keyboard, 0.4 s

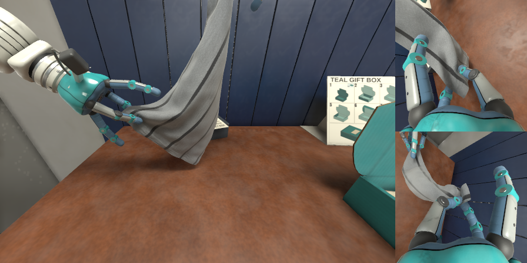R 62 -153 333, -66 56 50, 41 -29 86, 0, tips 0 -5 122, 75 0 122, 0 5 122, -76 0 122. L -135 113 269, 73 65 18, 19 6 -98, 0, tips 0 1 124, 75 0 122, 0 -8 124, -76 0 122. Base. Head 0 28. Camera 323, 0 47 88, 100 0 0

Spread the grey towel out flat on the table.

R> a9 f9 w14 k1 e3 l1 L> a31 r20 k1 q10 j6
